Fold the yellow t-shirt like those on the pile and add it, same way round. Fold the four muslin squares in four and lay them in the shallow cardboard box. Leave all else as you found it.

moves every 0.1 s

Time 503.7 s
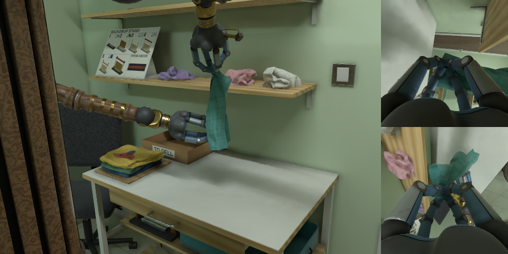C515 R518528553511587548406525477003t500487674i509497673m499510673r488501673e579465440 L517594568596526494523432570001t500512677i509502675m499492675r487498677e352539567

hold
hold
hold
hold
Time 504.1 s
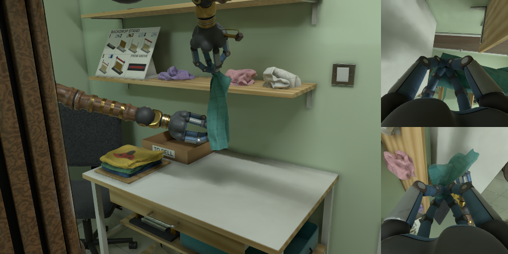C515 R518528553511587548406525477003t500487674i509497673m499510673r488501673e579465440 L517594568596526494523432570001t500512677i509502675m499492675r487498677e352539567

hold
hold
hold
hold
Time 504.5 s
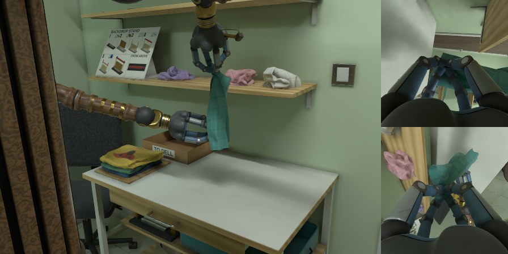C515 R518528553511587548406525477003t500487674i509497673m499510673r488501673e579465440 L517594568596526494523432570001t500512677i509502675m499492675r487498677e352539567

hold
hold
hold
hold
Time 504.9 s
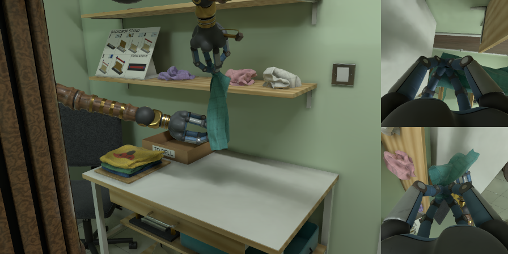C515 R518528553511587548406525477003t500487674i509497673m499510673r488501673e579465440 L517594568596526494523432570001t500512677i509502675m499492675r487498677e352539567

hold
hold
hold
hold
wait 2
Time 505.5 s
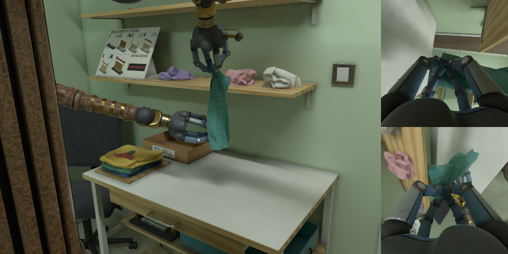C515 R518528553511587548406525477003t500487674i509497673m499510673r488501673e579465440 L517594568596526494523432570001t500512677i509502675m499492675r487498677e352539567

hold
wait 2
Le502503497
hold
hold
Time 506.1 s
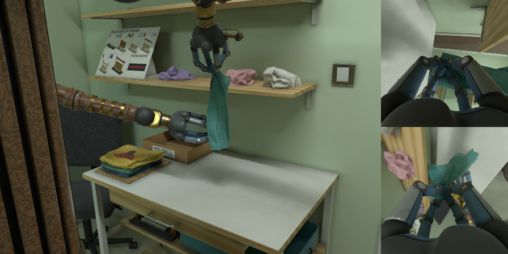C515 R518528553511587548406525477003t500487674i509497673m499510673r488501673e579465440 L517594568596526494523432570001t500512677i509502675m499492675r487498677e351540566

hold
Le502504498
hold
hold
